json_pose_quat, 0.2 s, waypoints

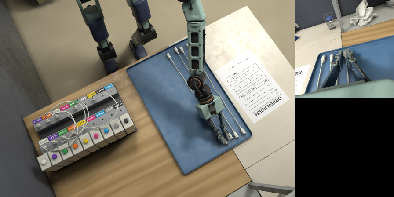R 853 132 26, 89 6 -46, 6 -100 -1, 12. Base. Camera 827 -225 1160, -23 12 -96, 45 89 0
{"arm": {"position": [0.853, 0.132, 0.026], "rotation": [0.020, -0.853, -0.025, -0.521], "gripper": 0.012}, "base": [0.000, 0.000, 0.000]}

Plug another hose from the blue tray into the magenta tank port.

{"arm": {"position": [0.826, 0.123, 0.076], "rotation": [0.041, -0.860, 0.043, -0.507], "gripper": 0.000}}
